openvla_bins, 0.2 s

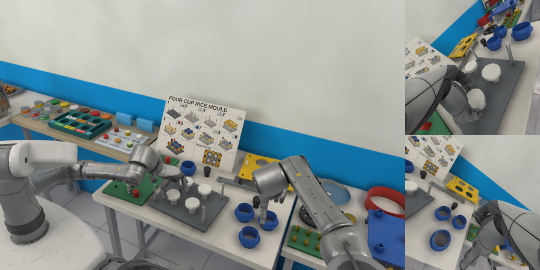R 208 239 970, -3 85 52, 51 -43 74, 104, tips 9 -10 133, 25 112 135, 7 113 135, -11 113 131. L -114 232 1196, -2 86 52, -87 24 -43, 48, tips 13 -16 134, 26 -79 135, 7 -81 135, -11 -47 60. Base. Camera 893, 3 -85 -52

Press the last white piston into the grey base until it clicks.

128 128 128 128 128 128 255 128 128 128 128 128 128 128 128 128 128 128 128 128 129 129 129 126 128 115 126 155 134 130 114 131 129 114 132 128 128 128 128 128 128
